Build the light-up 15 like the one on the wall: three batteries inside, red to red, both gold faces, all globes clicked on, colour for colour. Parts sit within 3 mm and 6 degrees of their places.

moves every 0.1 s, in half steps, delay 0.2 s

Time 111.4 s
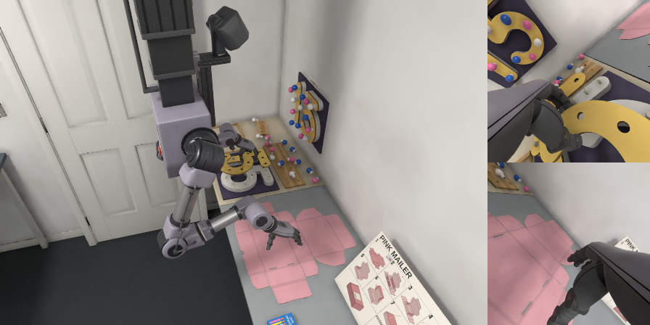C539 R535782464504599489593500538096t515488623i526605624m505606625r484606622l460602603e434747440 L505797613501600502402502482046t515485624i523423625m505424625r488458556l472460551e406752579

L506524485
L501514494498500500500
L500504500
hold
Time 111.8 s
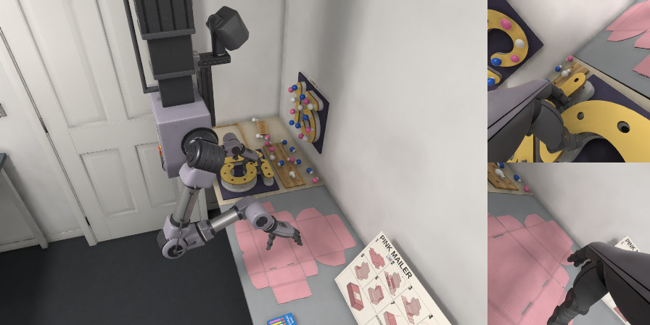C539 R535782464504599489593500538096t515488623i526605624m505606625r484606622l460602603e434747440 L509805604500600501401500484046t515485624i523423625m505424625r488458556l472460551e413755565

Lt501477495i500510499r500499500
hold
hold
hold
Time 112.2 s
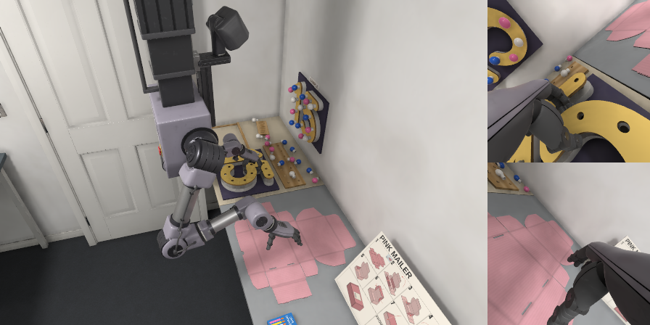C539 R535782464504599489593500538096t515488623i526605624m505606625r484606622l460602603e434747440 L509805604500600500401500484046t515485624i523423625m505424625r488458556l472460551e412755566

hold
L500498500
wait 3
L500500500
L500502502
L500506502
L500508500
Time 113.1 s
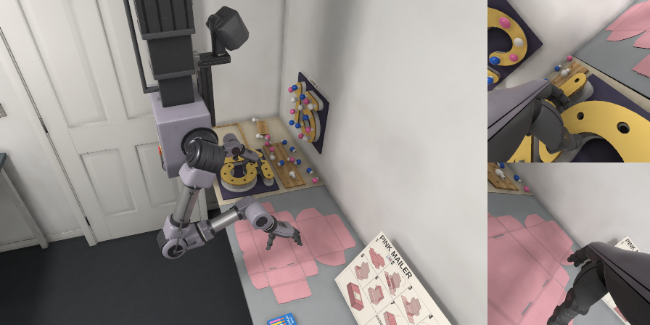C539 R535782464504599489593500538096t515488623i526605624m505606625r484606622l460602603e434747440 L508805604500600500401500484046t514485624i523423625m505424625r488457556l472460551e412755566

L500510500
L500512500
L500510500
L500510500
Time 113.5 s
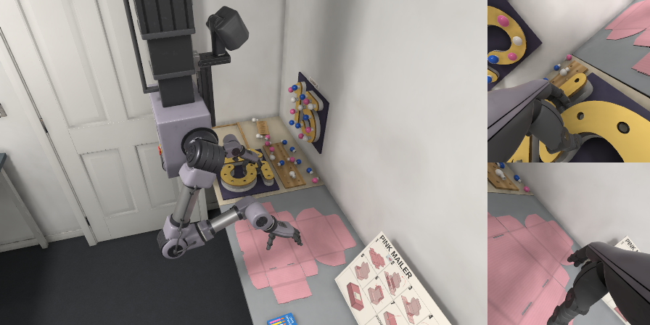C539 R535782464504599489593500538096t515488623i526605624m505606625r484606622l460602603e434747440 L508808604500600500401500484046t514485624i523423625m505424625r488457556l472460551e412755566

L500510500
L500512500
L500510500
L500510500
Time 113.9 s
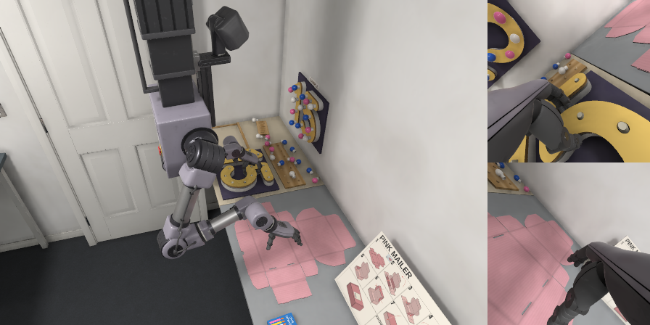C539 R535782464504599489593500538096t515488623i526605624m505606625r484606622l460602603e434747440 L508810604500600500401500484046t514485624i523423625m505424625r488457556l472460551e413755566

hold
Lt503477496m500513497
L500500500
hold
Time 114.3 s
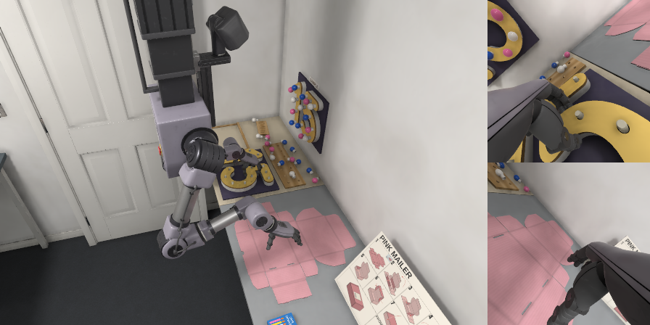C539 R535782464504599489593500538096t515488623i526605624m505606625r484606622l460602603e434747440 L508812604500600500401500484046t514485624i523423625m505424625r488457556l472460551e413755566

hold
L500500500t501488499i500505500m500506499
Lt499500500i500501500m500501500
Lt500501500i500499500m500499500
hold
Lt500500499i500499500m500499500
Li500499500m500499500
Lt500504500i500495500m500495500
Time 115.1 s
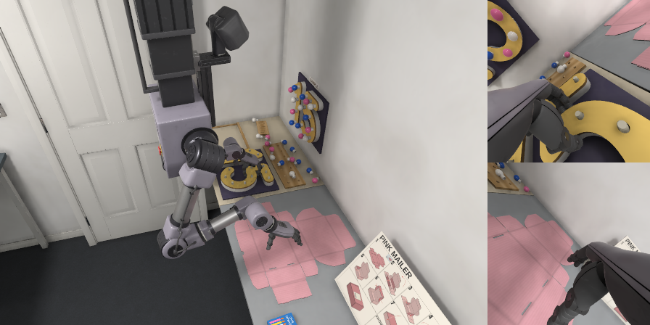C539 R535782464504599489593500538096t515488623i526605624m505606625r484606622l460602603e434747440 L508812604500600500401500484050t515487624i523421626m505422626r488457556l472460551e413755566

Lt500507501i501493500m500492500r500502504l500501504
Lt500505501m500494500r500501505l501502505
Lr500501505l501502506
Lt501499500r500501506l500501504
Ll500500503
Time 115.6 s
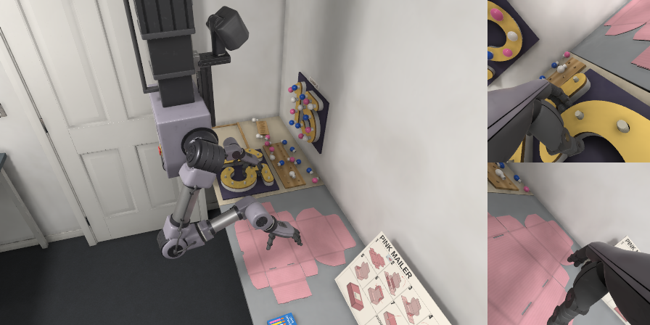C539 R535782464504599489593500538096t515488623i526605624m505606625r484606622l460602603e434747440 L508812604500600500401500484063t514493625i524415626m505415626r488459560l473462555e413755566

L502488500t500498500i500502500m500504500r500501504l500500502
L504466501498500498500t500495500i499506500m500507500
L523452505493498495500t500492500i499509500
L552454509487494492500t500490500i499506500m500505500
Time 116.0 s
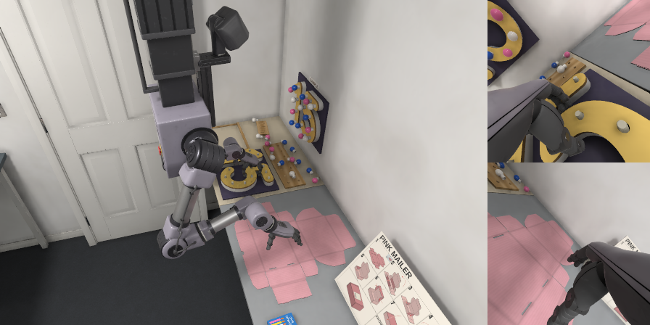C539 R535782464504599489593500538096t515488623i526605624m505606625r484606622l460602603e434747440 L509811604500600500401500484062t515492625i524415626m505416626r489460565l473462559e413755566

L583468515482492488500t500497500i500505500m500505500
L598484521478490485500t500497500i500503500
L600496524475488483500t500499499m500502499
L599498526475488483500t501490499i500505499m500504499r500500498l500500499
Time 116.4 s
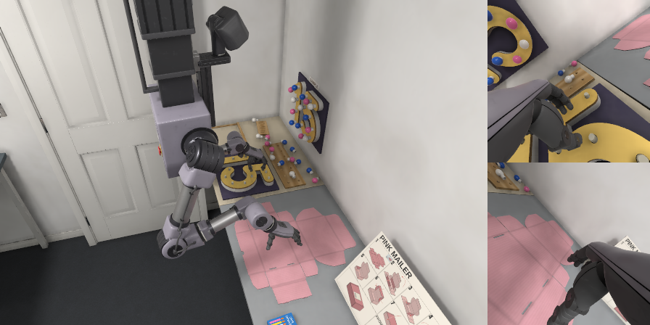C539 R534782464504599489593500538096t515488623i526605624m505606625r484606622l460602603e434747440 L518802605505600492402504480045t515483625i523423626m505423626r489460566l473462559e419757570

L599496530473486484500t500498500i500501500m500501500r500501500l500500501
L598492537473486484500m500499500r500500501l500500501
L592496534476486485500r500500501l500500501
L586510522480486487500m500499500
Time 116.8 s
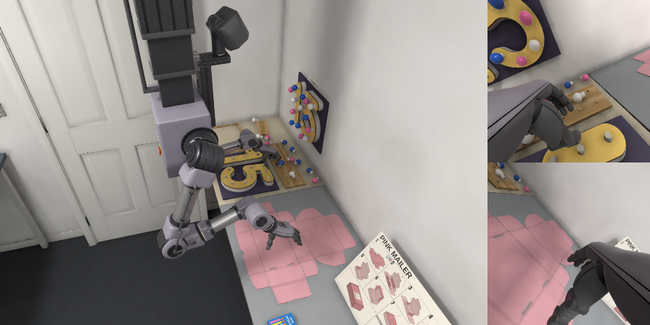C539 R535782464504599489593500538096t515488623i526605624m505606625r484606622l460602603e434747440 L540801609518595475405510471035t516478624i523427625m505427625r489460565l473462559e435757580

L568524507484488490500l500500499
L541534492
L517532490
L505518493
